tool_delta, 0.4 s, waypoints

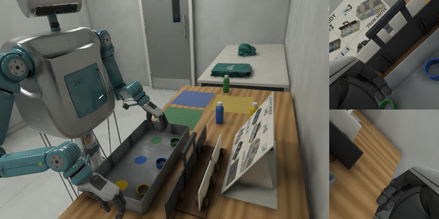R -207 552 451, 2 100 -1, 92 -2 -40, 26, tips 15 26 124, 21 67 125, 4 67 125. L -87 551 900, 2 100 -1, -91 2 40, 26, tips 15 -26 124, 21 -67 125, 4 -68 126. Base. Camera 678, -4 45 89, 100 9 0

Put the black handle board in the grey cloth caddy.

R499499558500500500501t500500500i500500500m500500501 L500501558500500500499t500500500i500500500m500500500 B500500500
